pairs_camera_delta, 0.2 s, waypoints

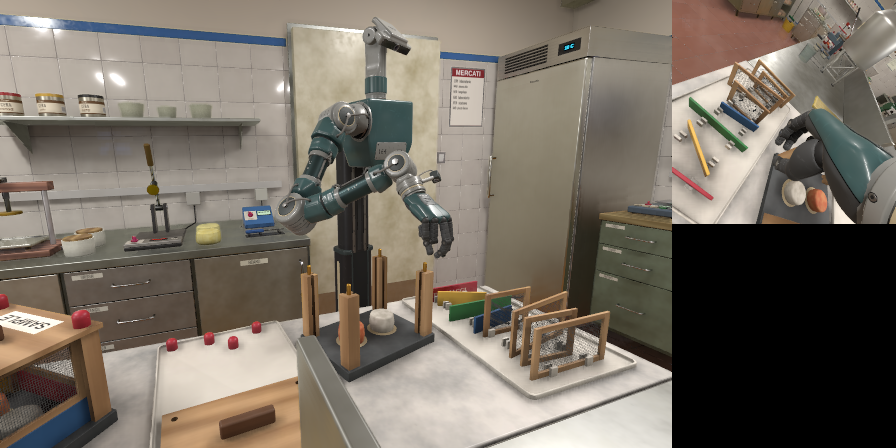R 233 63 827, 4 99 16, 49 12 -86, 15, tips 15 32 125, 24 62 125, 6 62 125, -10 41 66, -22 39 60. Base. Camera 406, -2 -98 -19

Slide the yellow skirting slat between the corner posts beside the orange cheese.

position x=+33 y=+10 z=+22 rotation rx=-0.4 ry=+9.2 rz=+2.1 grip=+1 thumb thumb_x=+0 thumb_y=+0 thumb_z=+0 index index_x=+0 index_y=+0 index_z=+0 middle middle_x=+0 middle_y=+0 middle_z=+0 ring ring_x=+0 ring_y=+0 ring_z=+0 little little_x=+0 little_y=+0 little_z=+0
